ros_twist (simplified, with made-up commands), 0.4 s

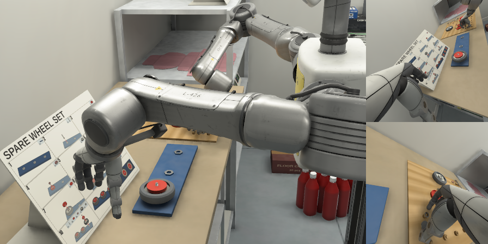R 472 -308 19, 1 -1 -100, 83 -56 1, 19, tips 16 25 122, 18 74 124, 7 47 80, -11 44 71. L 501 443 231, 0 0 -100, -71 70 0, 104, tips 9 10 133, 25 -112 135, 6 -113 135, -11 -113 131. Base. Camera 190 1121 708, 20 -89 -41, -98 -20 -4

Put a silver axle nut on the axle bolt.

right_twist: {linear: {x: 0.000, y: -0.001, z: -0.007}, angular: {x: 0.00, y: 0.00, z: 0.00}}
right_gripper: {position: 0.012}
right_thumb: {thumb_x: 0.000, thumb_y: 0.011, thumb_z: -0.003}
right_index: {index_x: 0.000, index_y: -0.013, index_z: -0.003}
right_middle: {middle_x: 0.000, middle_y: 0.000, middle_z: 0.000}
right_ring: {ring_x: 0.000, ring_y: 0.000, ring_z: 0.000}
left_twist: {linear: {x: 0.000, y: 0.000, z: 0.000}, angular: {x: 0.00, y: 0.00, z: 0.00}}
left_gripper: {position: 0.104}
left_thumb: {thumb_x: 0.000, thumb_y: 0.000, thumb_z: 0.000}
left_index: {index_x: 0.000, index_y: 0.000, index_z: 0.000}
left_middle: {middle_x: 0.000, middle_y: 0.000, middle_z: 0.000}
left_ring: {ring_x: 0.000, ring_y: 0.000, ring_z: 0.000}
cmd_vel: {linear: {x: 0.000, y: 0.000}, angular: {z: 0.000}}
